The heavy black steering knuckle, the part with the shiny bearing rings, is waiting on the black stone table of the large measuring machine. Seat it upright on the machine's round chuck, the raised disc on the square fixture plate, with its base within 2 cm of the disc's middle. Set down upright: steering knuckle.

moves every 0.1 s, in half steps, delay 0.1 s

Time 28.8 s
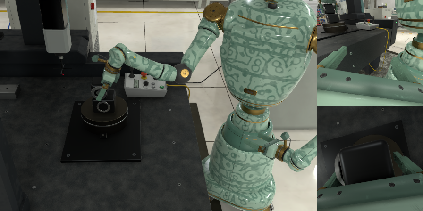C536 R441728591456590499498500600110e533703597 L612756551429507570569528567110e703720551

R506486499
R511470498
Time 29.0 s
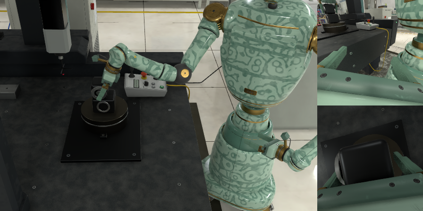C536 R441728591456590499498500600110e533703597 L612756551429507570569528567110e703720551

R520456499
R528444501
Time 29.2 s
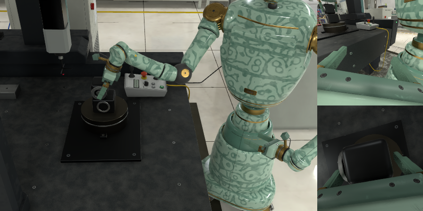C536 R442725590456590499497500600110e533703596 L612756551429507570569528567110e703720551

R535430501
R538420500
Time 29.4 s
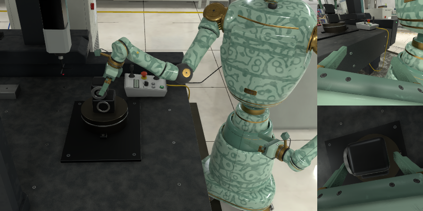C536 R445719590456590499497500600110e534701594 L612756551429507570569528567110e703720551

R537418502500500500500
R532424502
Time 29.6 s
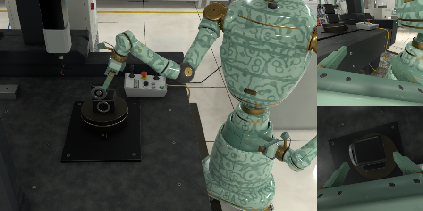C536 R449711590456590499497500600110e535698590 L612756551429507570569528567110e703720551

R522436502
R516452501
